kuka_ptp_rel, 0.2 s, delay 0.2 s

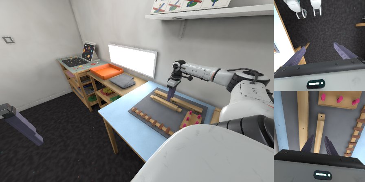R joints 122 93 -126 79 -91 86 164, 341 -640 898, 0 0 -100, -5 100 0, 47. L joints 111 31 -88 99 -70 100 -110, 426 113 1088, 0 0 -100, 0 100 0, 128. Torso joints 366. Base. Head -45 35. Camera 132 -62 1352, 58 -58 -57, -71 -71 0

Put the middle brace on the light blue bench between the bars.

R: PTP_REL {A1 -1.26, A2 -0.34, A3 -0.92, A4 -0.32, A5 0.67, A6 -2.08, A7 -0.07}
